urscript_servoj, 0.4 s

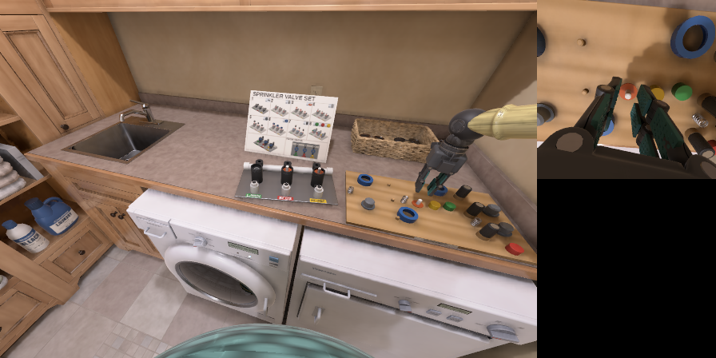R joints 149 49 12 101 -56 -62 42, 698 -497 89, 0 1 -100, -39 -92 -1, 26. Torso joints 660. Base. Camera 135 6 558, 76 7 -65, 10 -100 0
servoj([2.6031, 0.8594, 0.2180, 1.7678, -0.9854, -1.0890, 0.7283])
rq_move(196)
set_torso([0.660])
set_base([0.000, 0.000, 0.0000])

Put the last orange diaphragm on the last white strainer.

servoj([2.5905, 0.8698, 0.2008, 1.7703, -1.0099, -1.0644, 0.7322])
set_torso([0.661])
set_base([0.000, 0.000, -0.0001])
